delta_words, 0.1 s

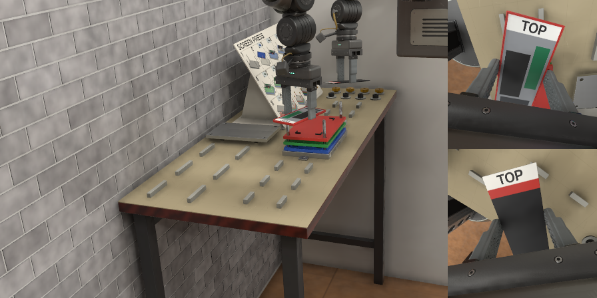R 351 452 1780, -4 99 -16, -34 14 93, 61. L 156 432 1398, 0 100 -1, -71 1 71, 65. Base. Camera 569, -3 35 94, 100 9 0

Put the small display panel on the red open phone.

R left 17 up 18 near 27 tipaway 3 ccw 17 tipright 1 close 3 L right 23 down 1 away 48 tipaway 1 ccw 10 close 4 B500500500
